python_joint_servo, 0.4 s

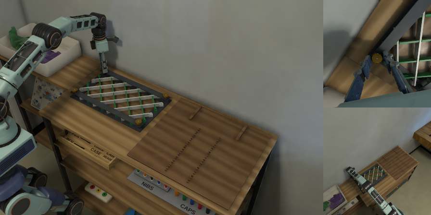R joints -4 65 6 45 -6 70 -136, 707 73 55, 0 0 -100, -59 -81 0, 38. Torso joints 331. Base. Camera -381 -1044 1147, 61 41 -67, 56 -83 0
arm.servo_j([-0.070, 1.143, 0.099, 0.785, -0.097, 1.220, -2.366])
arm.gripper.move(0.038)
torso.move(0.331)
base.move(0.000, 0.000, 0.000)

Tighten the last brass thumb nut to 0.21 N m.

arm.servo_j([-0.111, 1.138, -0.012, 0.791, 0.014, 1.214, -1.703])
arm.gripper.move(0.001)
